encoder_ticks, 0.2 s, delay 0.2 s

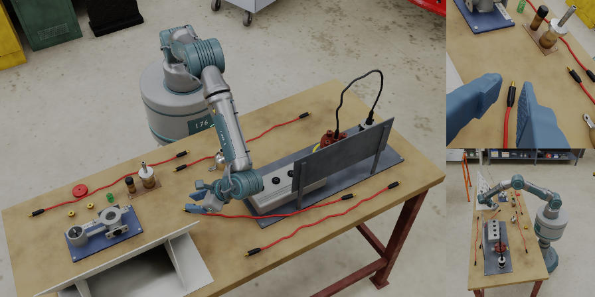R joints 15 58 69 -30 90 -44, 542 -265 91, -64 -35 -69, -58 80 13, 25. Torso joints 195. Base. Camera 1316 -593 1212, -59 34 -73, 55 83 -6
2218,2713,2829,1706,3072,1550,25,195,0,0,2048

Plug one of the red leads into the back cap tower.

2192,2745,2837,1642,3079,1531,25,195,0,0,2048
